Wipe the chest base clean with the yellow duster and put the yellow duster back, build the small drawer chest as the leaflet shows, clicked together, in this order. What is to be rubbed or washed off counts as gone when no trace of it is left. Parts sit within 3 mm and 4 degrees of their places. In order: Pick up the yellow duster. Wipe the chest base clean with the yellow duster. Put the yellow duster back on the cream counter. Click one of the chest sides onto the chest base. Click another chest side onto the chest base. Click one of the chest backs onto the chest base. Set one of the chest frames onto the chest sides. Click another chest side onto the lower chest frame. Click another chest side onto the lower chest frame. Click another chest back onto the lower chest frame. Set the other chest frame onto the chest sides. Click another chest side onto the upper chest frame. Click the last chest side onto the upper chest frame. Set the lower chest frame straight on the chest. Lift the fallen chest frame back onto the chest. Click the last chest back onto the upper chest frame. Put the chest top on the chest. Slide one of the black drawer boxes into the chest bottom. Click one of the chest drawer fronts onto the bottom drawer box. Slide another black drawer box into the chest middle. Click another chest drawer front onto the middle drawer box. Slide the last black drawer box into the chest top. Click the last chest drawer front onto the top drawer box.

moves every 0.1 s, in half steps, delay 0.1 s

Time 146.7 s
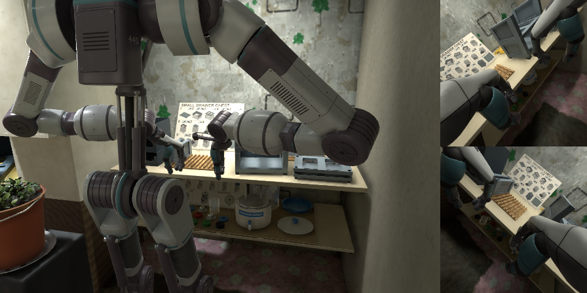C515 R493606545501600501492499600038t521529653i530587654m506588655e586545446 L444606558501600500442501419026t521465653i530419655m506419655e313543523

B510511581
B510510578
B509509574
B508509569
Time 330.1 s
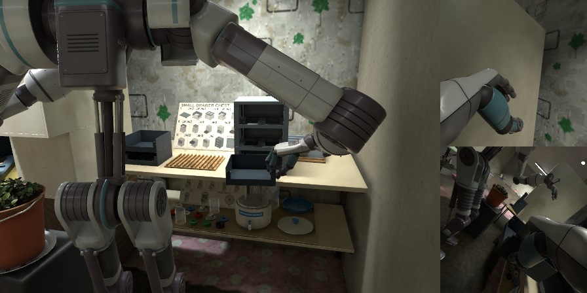C515 R558605528469593522407466513000t521549653i530567655m506568655e575530416 L362506628513560579571550450056t522480653i530404655m506404654e288537511

R512504521
hold
R501498504
hold
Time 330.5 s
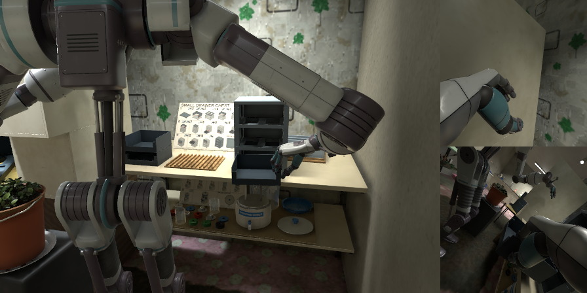C515 R561606531469593521407466513000t521549653i530567655m506568655e576530419 L362506628513561579571550450056t522480653i530404655m506404654e288537511

hold
hold
hold
R498500502502506502500
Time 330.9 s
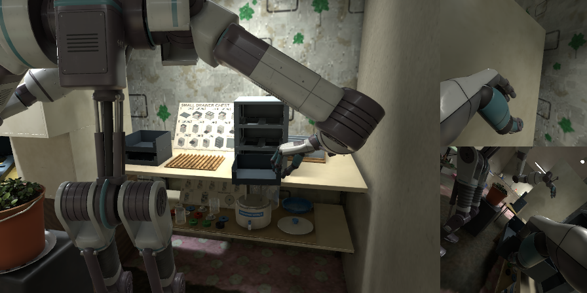C515 R561605531469593522407466513000t521549653i530567655m506568655e576530419 L362506628513560579571550450056t522480653i530404655m506404654e288537511

R497498506502514502500
R495498505502516502500
R495498505502514502500
R499500508t502522492m501490495
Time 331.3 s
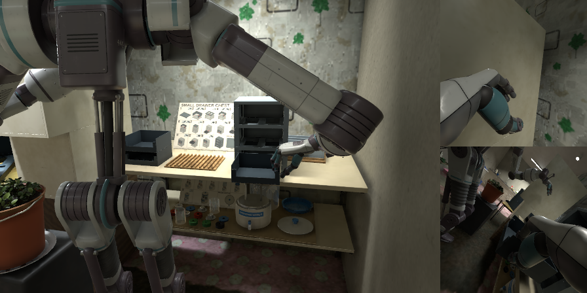C515 R560605533470592524409465521000t521549653i530567655m506568655e573532416 L362506628513560579571550450056t522480653i530404655m506404654e288537511

R502498511500504502500
R502500513
R500500512
R496498509502500500500
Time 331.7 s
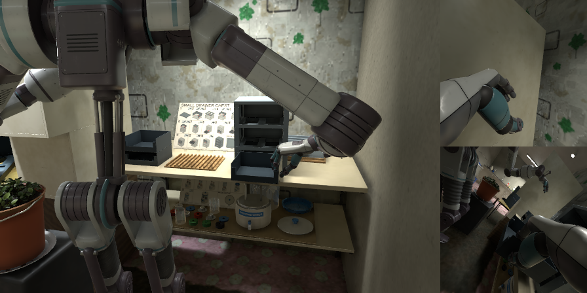C515 R560605535470592525410464524000t521549653i530567655m506568655e574533418 L362506628513560579571550450056t522480653i530404655m506404654e288537511

R492498509
R494500509
R498500510
R502498511
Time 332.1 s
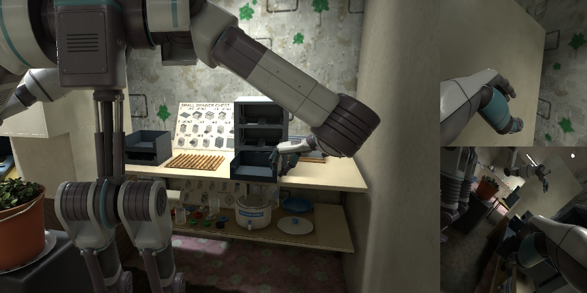C515 R559605537470592525410464524000t521549653i530567655m506568655e574534419 L362506627513560579571550450056t522480653i530404655m506404654e288537511

R504498511500498500500
R504498513
R504500511502498500500
R506500509502496502500
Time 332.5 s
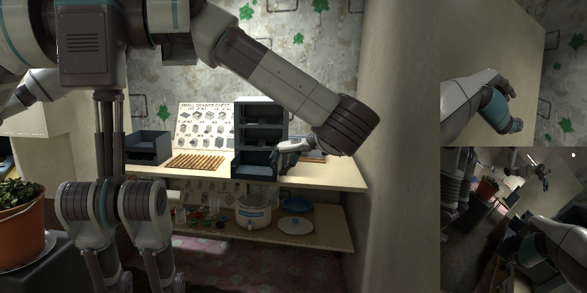C515 R560605539470592525409465523000t521549653i530567655m506568655e575534421 L362506628513560579571550450056t522480653i530404655m506404654e288537511

R509500508502494502500
R509500508500494500500
R509500508500496500500e513492519
R509500508500496500500
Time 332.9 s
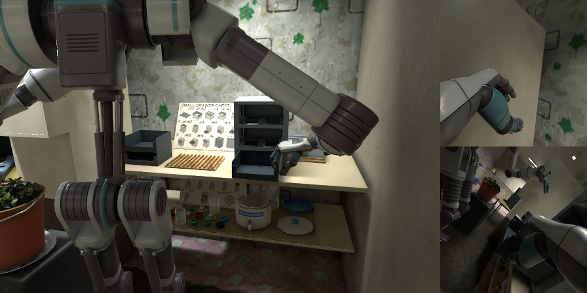C515 R562605541469592524409464519000t521549653i530567655m506568655e577533425 L362506628513560579571550450056t522480653i530404655m506404654e288537511

R509500508500496500500
R509500508500496500500
R511498508502496502500
R509500508502496502500
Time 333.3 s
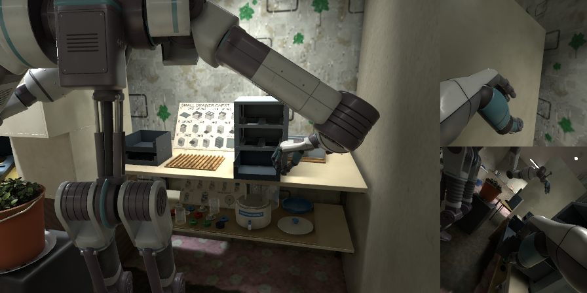C515 R564605543469592523408465517000t521549653i530567655m506568655e578533429 L362506628513560579571550450056t522480653i530404655m506404654e288537510

hold
hold
hold
R502500513500498498500
